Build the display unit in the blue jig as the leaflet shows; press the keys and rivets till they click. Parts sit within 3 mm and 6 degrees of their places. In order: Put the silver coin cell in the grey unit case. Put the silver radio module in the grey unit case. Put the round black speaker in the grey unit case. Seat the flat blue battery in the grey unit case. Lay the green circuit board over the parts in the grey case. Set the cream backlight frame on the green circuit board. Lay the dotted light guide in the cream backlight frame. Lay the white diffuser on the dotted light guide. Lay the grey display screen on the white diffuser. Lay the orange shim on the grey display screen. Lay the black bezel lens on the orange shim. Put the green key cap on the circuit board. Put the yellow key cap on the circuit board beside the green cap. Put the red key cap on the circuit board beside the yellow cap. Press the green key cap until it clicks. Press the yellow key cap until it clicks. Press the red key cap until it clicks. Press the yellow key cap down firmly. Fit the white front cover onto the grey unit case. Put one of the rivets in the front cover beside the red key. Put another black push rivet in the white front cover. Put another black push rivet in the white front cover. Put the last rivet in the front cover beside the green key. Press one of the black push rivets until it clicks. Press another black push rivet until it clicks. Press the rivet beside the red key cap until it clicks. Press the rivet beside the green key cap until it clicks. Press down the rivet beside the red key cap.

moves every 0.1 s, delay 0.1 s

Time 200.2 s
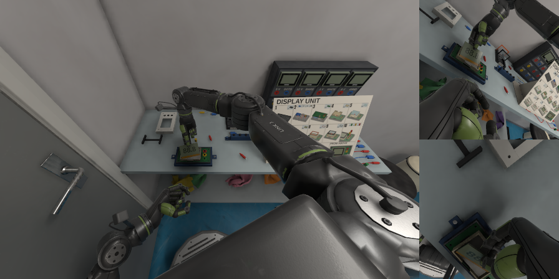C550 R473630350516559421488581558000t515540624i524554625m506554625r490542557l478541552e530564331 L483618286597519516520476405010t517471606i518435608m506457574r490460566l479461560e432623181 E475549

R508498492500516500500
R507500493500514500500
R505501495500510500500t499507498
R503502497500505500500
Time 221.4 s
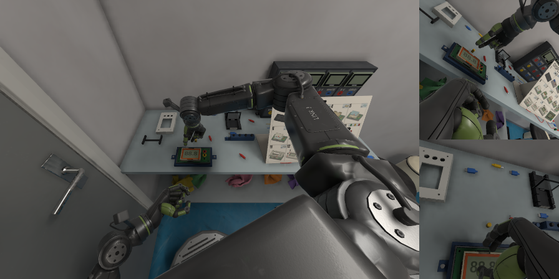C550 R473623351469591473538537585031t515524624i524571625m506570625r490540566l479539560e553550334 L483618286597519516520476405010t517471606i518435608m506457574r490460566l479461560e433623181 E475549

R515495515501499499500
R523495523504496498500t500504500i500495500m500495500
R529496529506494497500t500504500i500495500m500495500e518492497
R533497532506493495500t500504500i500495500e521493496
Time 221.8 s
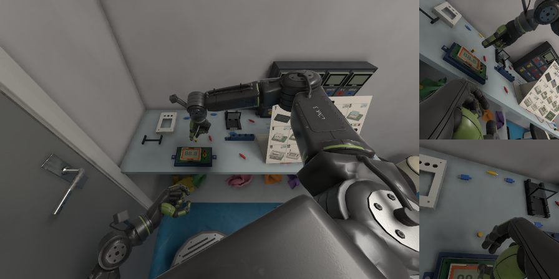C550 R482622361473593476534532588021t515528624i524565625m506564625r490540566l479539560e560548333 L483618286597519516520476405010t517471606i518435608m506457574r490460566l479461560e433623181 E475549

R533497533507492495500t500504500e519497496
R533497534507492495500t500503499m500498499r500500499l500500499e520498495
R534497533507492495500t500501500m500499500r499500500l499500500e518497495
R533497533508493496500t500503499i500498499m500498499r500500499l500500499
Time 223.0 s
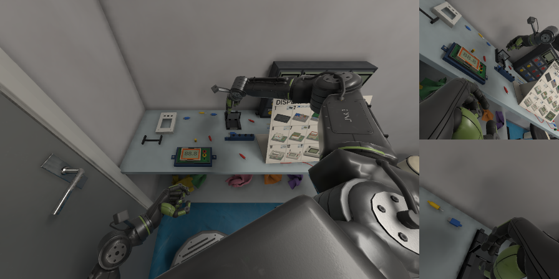C550 R525620406497600501504499600014t515532624i524561625m506561625r490540566l479539560e577548328 L483618286597519516520476405010t517471606i518435608m506457574r490460566l479461560e432623181 E475549

R515497516504496497500e500502500
R507498507
hold
hold
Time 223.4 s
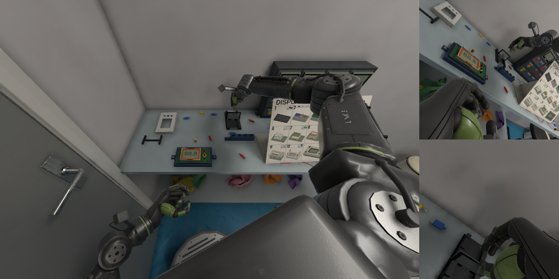C550 R531620412500600505499495600014t515532624i524561625m506561625r490540566l479539560e578549328 L483618286597519516520476405010t517471606i518435608m506457574r490460566l479461560e432623181 E475549

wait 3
R499498499
hold
hold
R499498499
hold
R499499499
R499507498500499500500
R500515498
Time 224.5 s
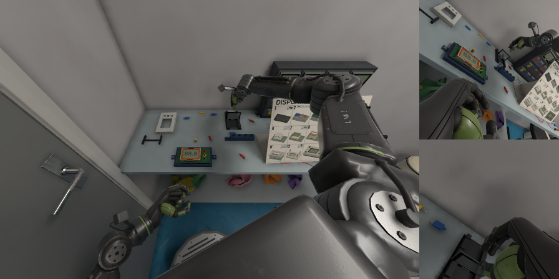C550 R531620412500600505499495600014t515532624i524561625m506561625r490540566l479539560e577549328 L483618286597519516520476405010t517471606i518435608m506457574r490460566l479461560e432623181 E475549

R500517499500499500500
R500515499
R500514498501499500500
R500511498
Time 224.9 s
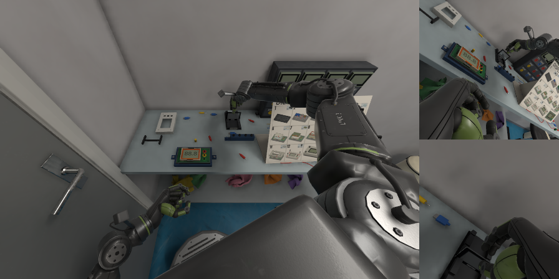C550 R531628412500600505498495600014t515532624i524561625m506561625r490540566l479539560e576554328 L483618286597519516520476405010t517471606i518435608m506457574r490460566l479461560e432623181 E475549

R500506498
hold
hold
Rt500505500i500496500m500496500
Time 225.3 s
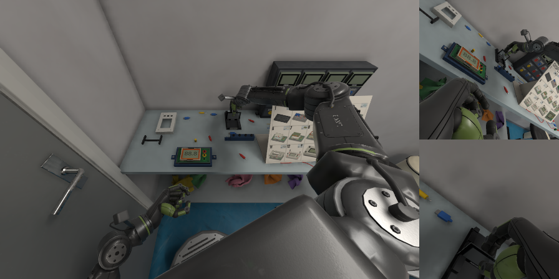C550 R531631412500600506497494600014t515532624i524561625m506561625r490540566l479539560e576555328 L483618286597519516520476405010t517471606i518435608m506457574r490460566l479461560e432623181 E475549

hold
Rt500505500i500496500
Rt500505500i500496500m500496500
Rt500504500i500496500m500496500
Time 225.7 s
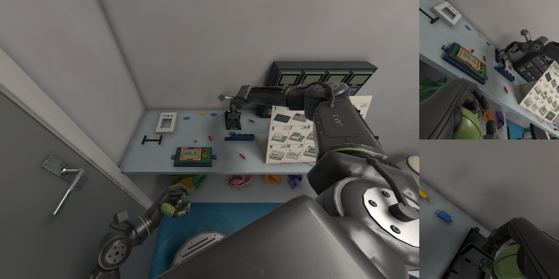C550 R531631412500600506497494600004t515538624i524557625m506557625r490540566l479539560e576555328 L483618286597519516520476405010t517471606i518435608m506457574r490460566l479461560e432623181 E475549

Rt500504500i500495500m500496500
Rt500504500i500495500m500496500
Rt500502499i500499500m499500500
R499498499t500507498i499498499m500499499r500500499l500500499
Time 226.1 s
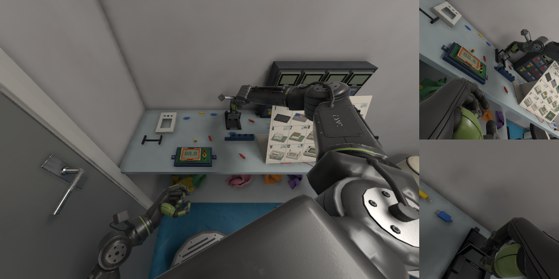C550 R531631412500600506497494600000t515539625i524553626m506554625r490540566l479539560e576555328 L483618286597519516520476405010t517471606i518435608m506457574r490460566l479461560e432623181 E475549

R499495499t501508497r500500497l500500497
R500491499i499497499m500497499l501500497
R500487499i499496499r500500497
R500483499t500506498r500500497l501501498e502490500
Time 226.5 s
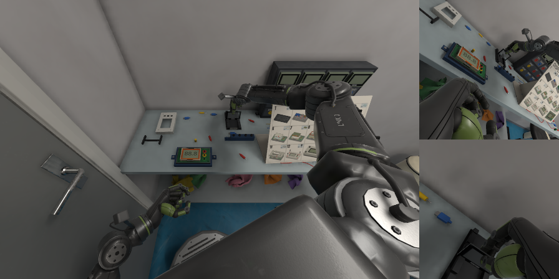C550 R531628412500600506497494600000t515541624i524554626m506554625r490540563l479539557e577553328 L483618286597519516520476405010t517471606i518435608m506457574r490460566l479461560e432623181 E475549

R500478499l500500498
R499474499
R499472499r500501498l500501498
R499472499
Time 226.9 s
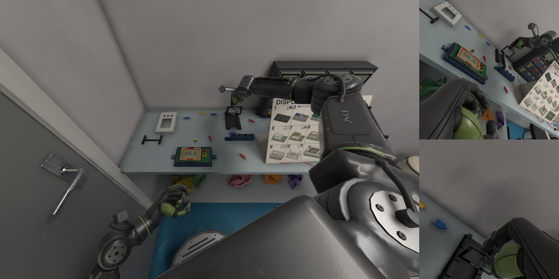C550 R531617412500600506497494600000t515541624i524554626m506554625r490540560l479540555e579548327 L483618286597519516520476405010t517471606i518435608m506457574r490460566l479461560e432623181 E475549

R499475499
R500479499
R500488498
hold
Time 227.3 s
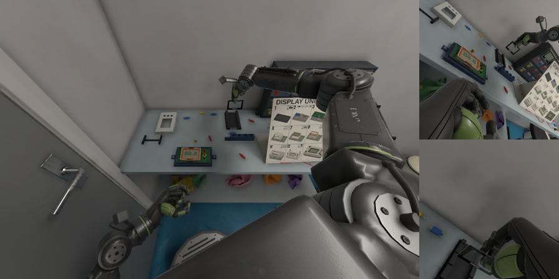C550 R531609412500600506497494600000t515541624i524554626m506554625r490541559l479541554e580546326 L483618286597519516520476405010t517471606i518435608m506457574r490460566l479461560e432623181 E475549

hold
hold
R491498492497498499500
R481498483493497499500e493495503
R472498474489495498500e488492505
